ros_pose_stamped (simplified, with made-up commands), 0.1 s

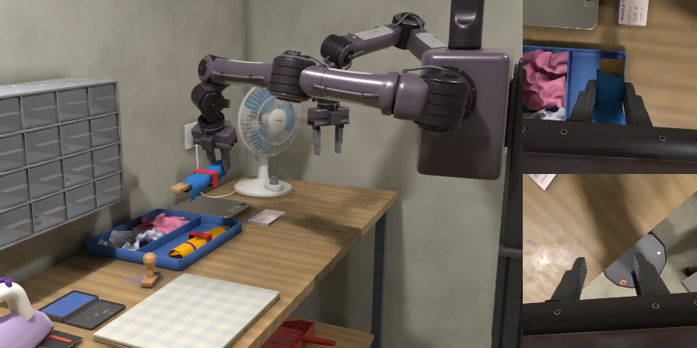R 427 -185 1057, 0 0 -100, -67 -74 0, 57. L 667 19 1036, 6 -41 -91, -100 5 -9, 31. Base. Camera -80 1437 1405, 39 -89 -24, -92 -40 -1
right_pose: {position: {x: 0.4271, y: -0.1851, z: 1.0571}, orientation: {x: -0.934, y: 0.357, z: 0.001, w: 0.000}}
right_gripper: {position: 0.0566}
left_pose: {position: {x: 0.6672, y: 0.0186, z: 1.0363}, orientation: {x: 0.669, y: -0.713, z: 0.174, w: 0.119}}
left_gripper: {position: 0.0307}
base: {forward: 0.0000, left: 0.0000, turn_left: 0.000}

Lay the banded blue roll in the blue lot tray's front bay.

right_pose: {position: {x: 0.4271, y: -0.1846, z: 1.0572}, orientation: {x: -0.934, y: 0.357, z: 0.001, w: 0.000}}
left_pose: {position: {x: 0.6671, y: 0.0192, z: 1.0363}, orientation: {x: 0.669, y: -0.712, z: 0.174, w: 0.119}}
left_gripper: {position: 0.0258}
base: {forward: 0.0065, left: -0.0009, turn_left: 0.000}
